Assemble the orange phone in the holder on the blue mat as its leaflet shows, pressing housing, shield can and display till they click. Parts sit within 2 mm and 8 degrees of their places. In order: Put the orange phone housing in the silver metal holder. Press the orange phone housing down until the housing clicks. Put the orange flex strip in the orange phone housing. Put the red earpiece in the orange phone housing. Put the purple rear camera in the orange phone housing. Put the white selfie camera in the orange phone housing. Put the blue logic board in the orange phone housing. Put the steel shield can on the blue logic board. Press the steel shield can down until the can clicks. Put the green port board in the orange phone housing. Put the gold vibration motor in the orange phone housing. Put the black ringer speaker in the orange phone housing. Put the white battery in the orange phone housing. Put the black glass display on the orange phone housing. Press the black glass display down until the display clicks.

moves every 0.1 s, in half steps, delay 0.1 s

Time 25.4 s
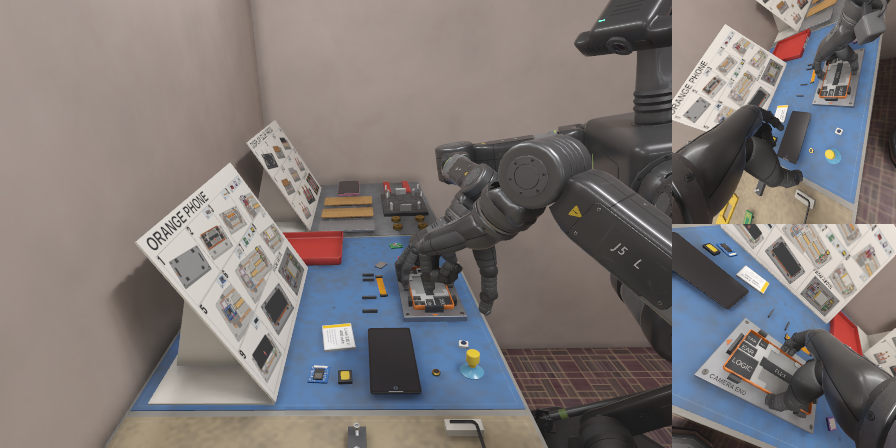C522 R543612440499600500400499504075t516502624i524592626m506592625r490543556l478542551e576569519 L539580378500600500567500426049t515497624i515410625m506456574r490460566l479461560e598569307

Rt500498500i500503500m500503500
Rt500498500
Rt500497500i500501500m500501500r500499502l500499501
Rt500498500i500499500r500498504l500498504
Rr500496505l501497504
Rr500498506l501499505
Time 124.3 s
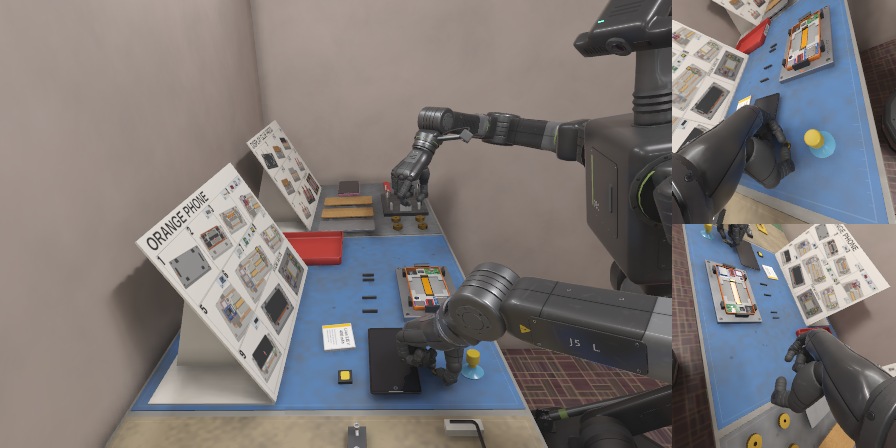C522 R547592503500600500426500433015t517526607i517568608m506544574r490540566l479539559e622558568 L533619381500600500545500411001t518465606i519443608m506456569r491460561l479461556e598557306

L502488504
L503478512t500493497m500500497r499500497l500499498
L506470536500494500500
L509468564502486500500m500500497r500499498l500499498
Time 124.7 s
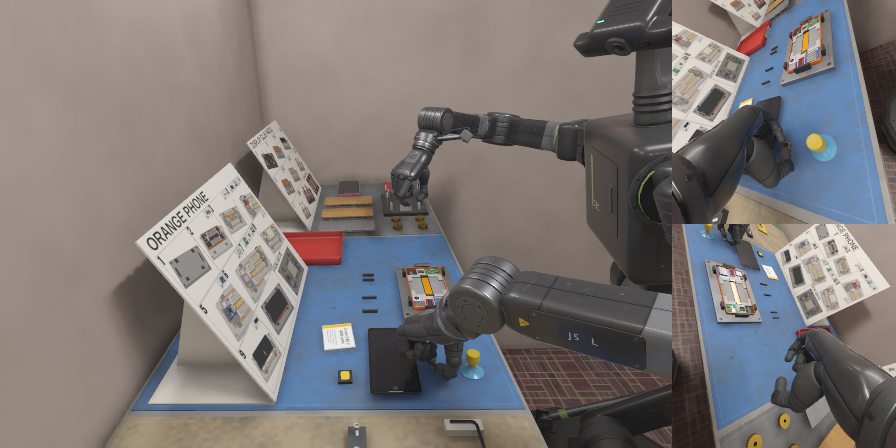C522 R546592503500600500426500433015t517526607i517568608m506544574r490540566l479539559e622558568 L534616382500600500546500411001t518465606i519443608m506456566r490460559l479460554e598557306

L512472586502476500500
L514478593504466500500e445512525
L515484597506460502500m500499499r499499499l500499499
L515486597506456502500
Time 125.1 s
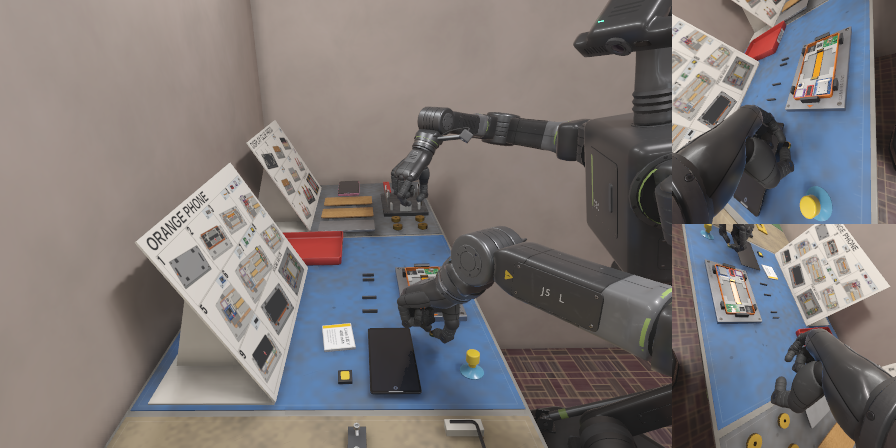C522 R546592503500600500426500433015t517526607i517568608m506544574r490540566l479539559e622558568 L536612399500600502561501421001t517465606i519443608m506456564r491459557l479459552e590560310

L515490595506454500500
L512490594506454502500r500499499
L514494593508454502500
L514496593506452504500e401534607
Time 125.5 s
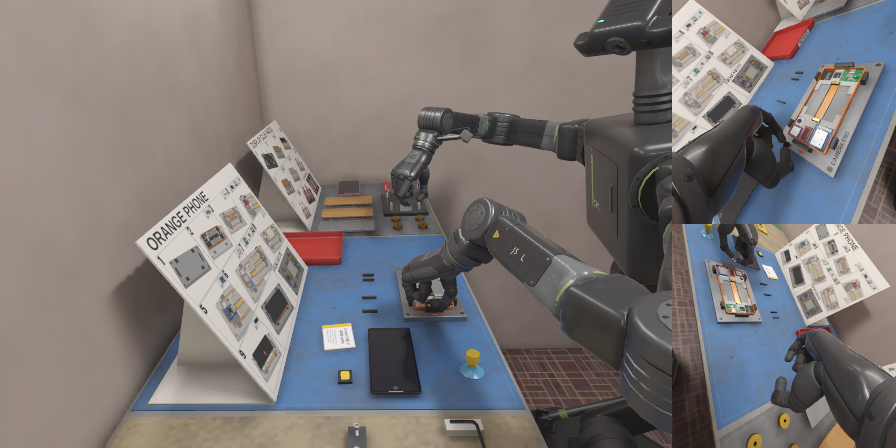C522 R546592503500600500426500433015t517526607i517568608m506544574r490540566l479539559e622558568 L538610418498600506582505443001t517465606i519443608m506456563r490458556l478459551e573565321

L514496593506452504500
L514498593506454504500
L514500593504456504500
L514504591504458504500e445528653
